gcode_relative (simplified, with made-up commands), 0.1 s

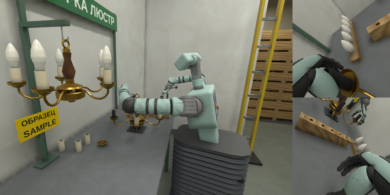R 462 -440 121, 0 0 -100, 50 87 0, 46, tips 13 10 105, 20 68 105, 5 68 106. L 638 37 119, 0 0 -100, -64 77 0, 72, tips 13 3 104, 21 -82 106, 6 -82 105. Base. Camera -30 991 498, 43 -87 -24, -89 -45 2

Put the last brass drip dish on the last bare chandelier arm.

T1 G91 G1 X0.0 Y0.0 Z0.0 A0.0 B0.0 C0.0 S46.3
T2 G91 G1 X0.1 Y-0.2 Z9.5 A0.0 B0.0 C0.0 S72.0
